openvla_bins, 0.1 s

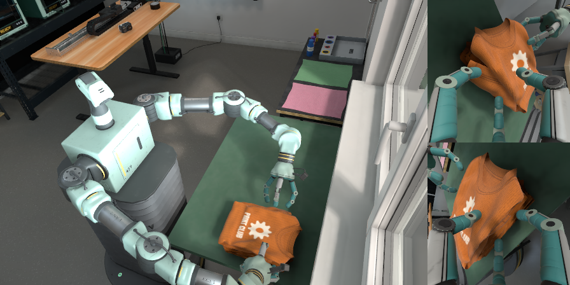R 166 388 1064, 33 -4 94, -17 98 10, 70, tips 0 -43 147, 37 22 147, -37 22 146. L 235 221 1179, -21 98 -4, -30 -10 -95, 70, tips 0 43 147, 37 -22 147, -37 -21 147. Base. Camera 1094, -9 -73 -68

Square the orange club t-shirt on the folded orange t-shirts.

128 128 128 128 128 128 126 128 128 128 128 128 128 128 128 128 128 129 129 127 127 129 126 128 128 128 128 128 128 128 128 128 128 128 128
